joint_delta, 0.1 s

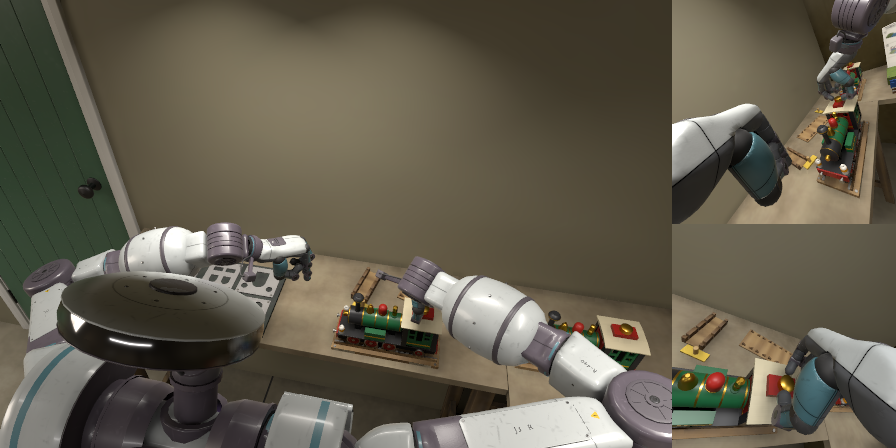R joints 146 75 -123 132 55 -76 84, 604 -354 163, -2 -1 -100, 93 -37 -1, 17, tips 24 32 133, 25 85 135, 9 54 92. L joints 91 46 -62 132 53 -59 41, 605 -33 223, 16 -31 -94, -68 66 -33, 0, tips 30 -55 100, 26 -59 153, 8 -54 93. Torso joints 443. Base. Camera -212 -284 1115, 75 15 -64, 21 -98 1

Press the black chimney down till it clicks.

R489559521483546636251499t500499500i500500500m500501500 L501500500500501499500500t500499500i500500500m500500500
